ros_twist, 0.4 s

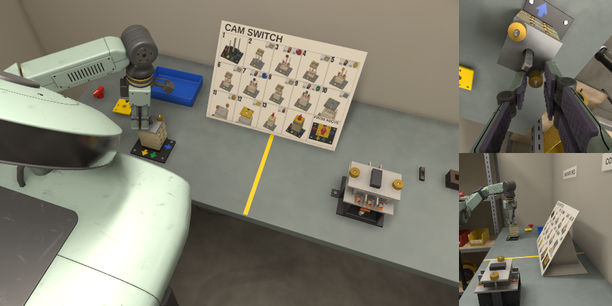R 543 130 129, -8 15 -99, -89 -46 0, 21. Base. Camera -18 -299 885, 57 17 -80, 32 -95 2

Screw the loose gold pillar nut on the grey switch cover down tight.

twist: {linear: {x: -0.002, y: 0.005, z: 0.000}, angular: {x: -0.26, y: -0.27, z: 1.31}}
gripper: {position: 0.011}
cmd_vel: {linear: {x: 0.000, y: 0.000}, angular: {z: 0.000}}
